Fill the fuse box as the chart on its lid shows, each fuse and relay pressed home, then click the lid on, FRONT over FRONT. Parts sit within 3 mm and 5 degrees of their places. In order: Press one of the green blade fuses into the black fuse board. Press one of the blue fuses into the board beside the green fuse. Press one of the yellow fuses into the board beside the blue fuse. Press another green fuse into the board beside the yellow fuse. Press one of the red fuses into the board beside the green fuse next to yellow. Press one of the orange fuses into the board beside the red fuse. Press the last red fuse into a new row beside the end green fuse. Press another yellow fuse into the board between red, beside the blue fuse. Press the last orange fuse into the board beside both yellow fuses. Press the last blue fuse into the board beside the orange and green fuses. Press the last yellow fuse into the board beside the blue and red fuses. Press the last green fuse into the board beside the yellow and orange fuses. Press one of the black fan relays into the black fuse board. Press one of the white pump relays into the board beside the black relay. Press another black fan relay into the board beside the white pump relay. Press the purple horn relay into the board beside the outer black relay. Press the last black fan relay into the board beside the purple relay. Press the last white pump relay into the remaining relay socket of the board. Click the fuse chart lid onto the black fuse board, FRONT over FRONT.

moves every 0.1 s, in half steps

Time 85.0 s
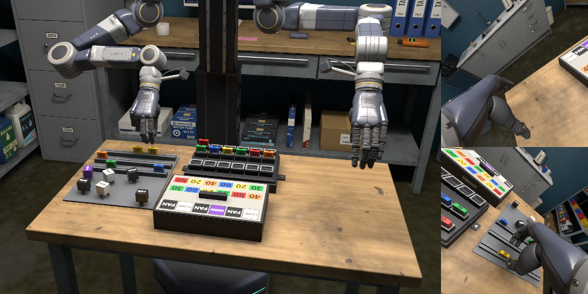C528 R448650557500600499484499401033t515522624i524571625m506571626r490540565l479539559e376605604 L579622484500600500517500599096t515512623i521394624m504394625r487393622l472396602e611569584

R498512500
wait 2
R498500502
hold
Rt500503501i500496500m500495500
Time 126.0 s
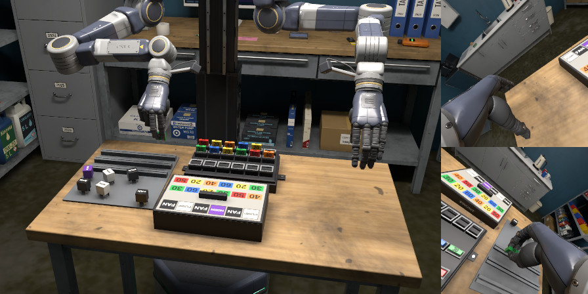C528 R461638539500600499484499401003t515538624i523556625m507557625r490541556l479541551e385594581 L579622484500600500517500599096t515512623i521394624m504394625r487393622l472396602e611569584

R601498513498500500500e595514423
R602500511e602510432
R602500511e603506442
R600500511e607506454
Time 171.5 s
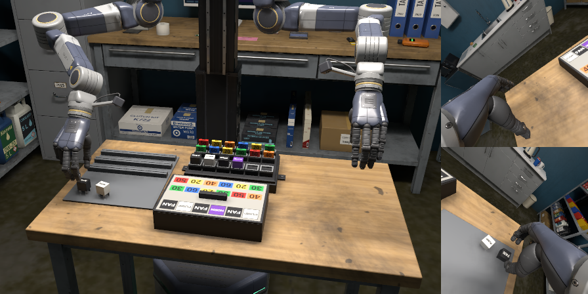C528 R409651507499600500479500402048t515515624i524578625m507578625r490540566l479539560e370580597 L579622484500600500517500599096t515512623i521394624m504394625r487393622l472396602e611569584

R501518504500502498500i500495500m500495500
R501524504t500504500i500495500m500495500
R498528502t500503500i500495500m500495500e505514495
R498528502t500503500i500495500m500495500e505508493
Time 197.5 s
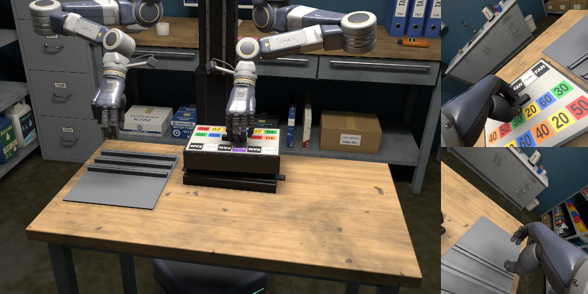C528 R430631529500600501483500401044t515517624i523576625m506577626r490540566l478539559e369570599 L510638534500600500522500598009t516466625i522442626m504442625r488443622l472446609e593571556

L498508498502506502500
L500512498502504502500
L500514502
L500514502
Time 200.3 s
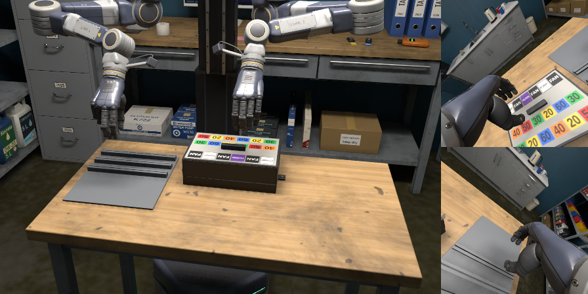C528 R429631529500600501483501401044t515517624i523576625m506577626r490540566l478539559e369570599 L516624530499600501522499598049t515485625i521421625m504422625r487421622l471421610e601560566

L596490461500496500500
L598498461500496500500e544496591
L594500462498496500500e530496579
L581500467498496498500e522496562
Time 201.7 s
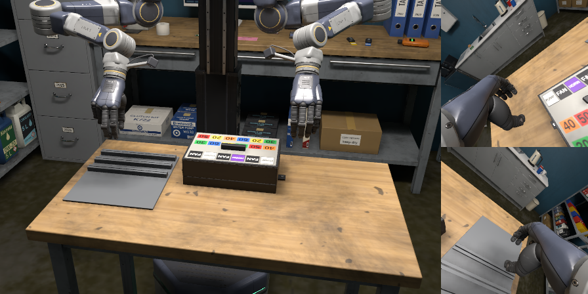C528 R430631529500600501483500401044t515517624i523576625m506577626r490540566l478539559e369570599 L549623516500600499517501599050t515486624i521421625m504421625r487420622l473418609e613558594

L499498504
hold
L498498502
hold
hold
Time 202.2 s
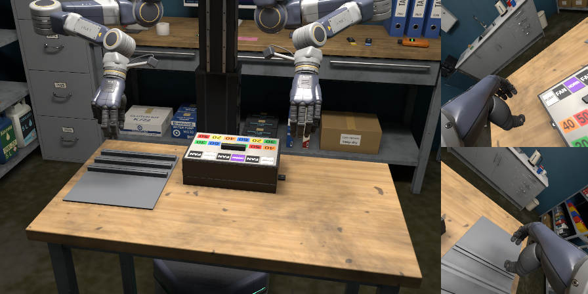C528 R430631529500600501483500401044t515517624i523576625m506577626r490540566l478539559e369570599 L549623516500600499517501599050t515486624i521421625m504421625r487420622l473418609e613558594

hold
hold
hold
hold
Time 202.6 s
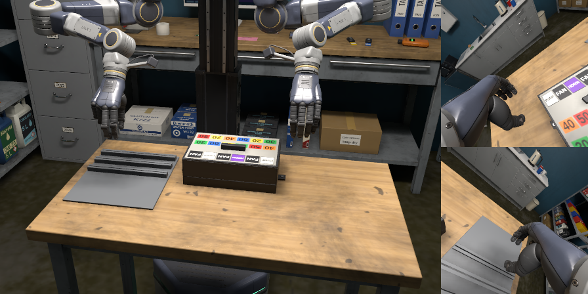C528 R430631529500600501483500401044t515517624i523576625m506577626r490540566l478539559e369570599 L549623516500600499517501599050t515486624i521421625m504421625r487420622l473418609e613558594

hold
hold
hold
hold
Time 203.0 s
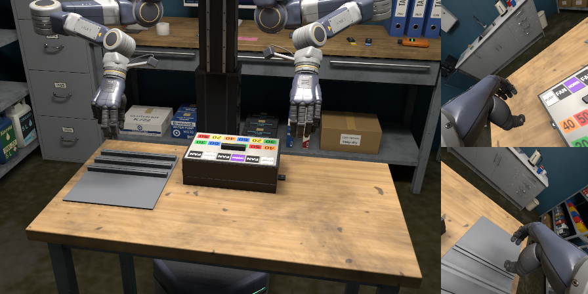C528 R430631529500600501483500401044t515517624i523576625m506577626r490540566l478539559e369570599 L549623516500600499517501599050t515486624i521421625m504421625r487420622l473418609e613558594

done
